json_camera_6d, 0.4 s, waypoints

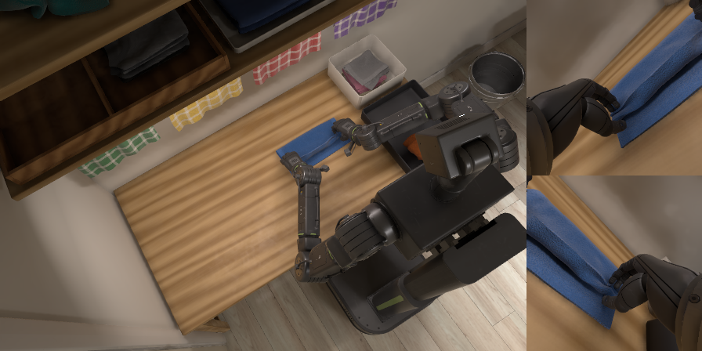R 290 -157 1606, -1 23 97, -59 -78 18, 23, tips 13 21 104, 17 57 105, 3 56 105, -11 56 102, -23 57 92. L 117 -43 1578, 1 22 98, 48 86 -20, 24, tips 12 -21 105, 18 -58 105, 4 -58 105, -11 -58 102, -23 -59 92. Base. Camera 2288, -10 -36 -93
{"right": {"position": [0.290, -0.157, 1.606], "rotation": [-0.804, 0.576, -0.146, -0.595, -0.784, 0.179], "gripper": 0.023, "thumb": [0.013, 0.021, 0.104], "index": [0.017, 0.057, 0.105], "middle": [0.003, 0.056, 0.105], "ring": [-0.011, 0.056, 0.102], "little": [-0.023, 0.057, 0.092]}, "left": {"position": [0.117, -0.043, 1.578], "rotation": [0.878, -0.468, 0.096, 0.478, 0.856, -0.199], "gripper": 0.024, "thumb": [0.012, -0.021, 0.105], "index": [0.018, -0.058, 0.105], "middle": [0.004, -0.058, 0.105], "ring": [-0.011, -0.058, 0.102], "little": [-0.023, -0.059, 0.092]}, "base": [0.000, 0.000, 0.000]}

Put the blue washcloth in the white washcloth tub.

{"right": {"position": [0.294, -0.151, 1.602], "rotation": [-0.804, 0.577, -0.145, -0.595, -0.784, 0.178], "gripper": 0.033, "thumb": [0.013, 0.017, 0.104], "index": [0.017, 0.061, 0.105], "middle": [0.003, 0.061, 0.105], "ring": [-0.011, 0.062, 0.102], "little": [-0.023, 0.063, 0.092]}, "left": {"position": [0.120, -0.036, 1.576], "rotation": [0.879, -0.468, 0.097, 0.478, 0.856, -0.199], "gripper": 0.035, "thumb": [0.012, -0.016, 0.105], "index": [0.018, -0.063, 0.105], "middle": [0.004, -0.062, 0.105], "ring": [-0.011, -0.063, 0.102], "little": [-0.023, -0.065, 0.092]}, "base": [0.000, 0.000, 0.000]}
